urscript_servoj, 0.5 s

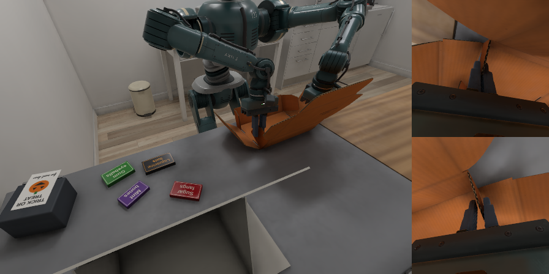R joints 108 30 -120 108 84 -67 84, 469 -129 57, 23 -8 -97, -11 -99 6, 13. L joints 104 22 -117 87 111 -75 64, 467 99 58, -14 3 -99, 11 -99 -5, 2. Torso joints 377. Base. Camera 903 -503 489, -72 30 -63, 42 91 -5
servoj([1.8885, 0.5189, -2.0970, 1.8872, 1.4652, -1.1665, 1.4714]) # right
rq_move(224) # right
servoj([1.8150, 0.3771, -2.0436, 1.5248, 1.9411, -1.3139, 1.1244]) # left
rq_move(250) # left
set_torso([0.377])
set_base([0.000, 0.000, 0.0000])

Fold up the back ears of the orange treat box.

servoj([1.8490, 0.4678, -2.0628, 1.7629, 1.6691, -1.2410, 1.4936]) # right
servoj([1.8883, 0.3576, -2.1169, 1.7065, 1.7586, -1.1862, 1.4980]) # left
rq_move(254) # left
set_base([0.000, 0.000, 0.0004])
